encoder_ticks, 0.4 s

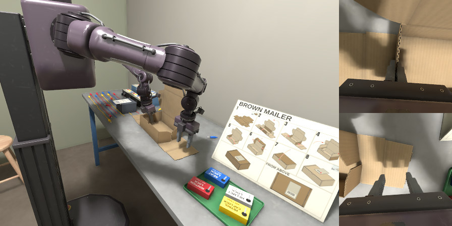R joints 76 50 -99 93 -68 -7 116, 469 -243 862, 0 6 -100, 26 -96 -6, 50. L joints 72 33 -105 96 -58 -31 149, 470 114 820, 27 1 -96, 2 -100 0, 3. Torso joints 794. Base. Camera 25 -813 1303, 49 79 -38, 86 -50 7
2911,2619,924,3102,1272,1967,3368,50,2864,2420,850,3140,1387,1691,3748,3,794,0,0,2048

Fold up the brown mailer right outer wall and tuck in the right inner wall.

2890,2621,915,3057,1307,1975,3475,50,2864,2408,828,3123,1410,1695,3743,0,794,0,0,2048
